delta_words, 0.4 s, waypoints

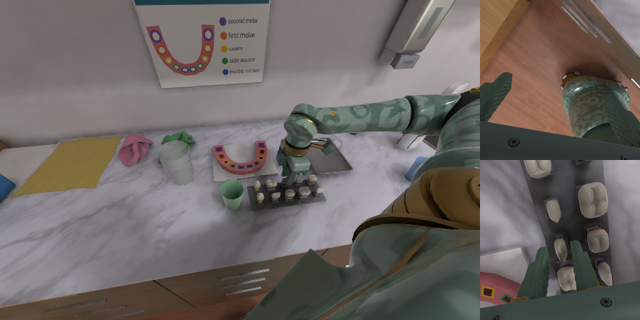R 153 447 365, 0 100 1, 14 1 -99, 26. L -457 452 -41, 0 100 0, 79 0 62, 110. Base. Head -38 45. Camera 508, 0 71 71, 100 0 0

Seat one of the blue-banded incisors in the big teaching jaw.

R down 20 tipaway 0 E501500
